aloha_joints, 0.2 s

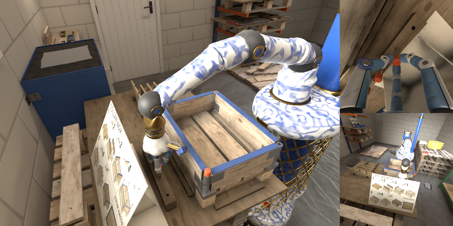R joints -6 66 -2 47 3 66 -4, 692 58 276, 0 1 -100, 99 14 0, 14, tips 0 -15 147, 13 7 146, -13 8 147. Torso joints 585. Base. Camera 798 475 823, -28 -75 -60, -92 38 -4
[-0.103, 1.155, -0.041, 0.829, 0.052, 1.157, -0.077, 0.10, 0.000, -0.015, 0.147, 0.013, 0.007, 0.146, -0.013, 0.008, 0.147, 0.585, 0.000, 0.000, 0.000]

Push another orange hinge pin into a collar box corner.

[-0.103, 1.107, -0.041, 0.829, 0.051, 1.205, -0.076, 0.00, 0.000, -0.009, 0.144, 0.005, 0.003, 0.143, -0.004, 0.002, 0.143, 0.586, 0.000, 0.000, 0.000]
